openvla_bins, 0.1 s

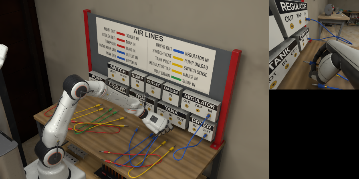R 191 241 1818, 36 48 80, 77 32 -54, 0, tips 25 49 155, 27 78 157, 9 62 93, -14 58 83, -30 58 75. Base. Camera 1251, 0 -85 -53

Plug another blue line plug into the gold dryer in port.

139 134 113 125 130 133 0 128 129 128 128 127 128 128 128 128 128 128 127 128 128 128 128 128 128
